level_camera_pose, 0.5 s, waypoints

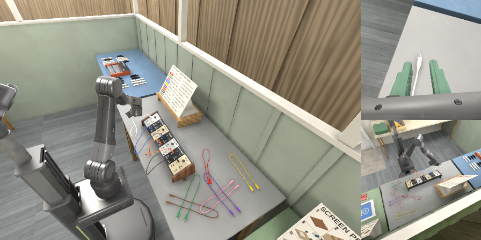R -381 895 1142, -42 56 71, 73 -25 63, 26. Base. Camera 1012, 2 65 76, 100 -2 0
R405724536458556571573475563026 B500500500

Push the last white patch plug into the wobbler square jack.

R401742543460557572587500549026
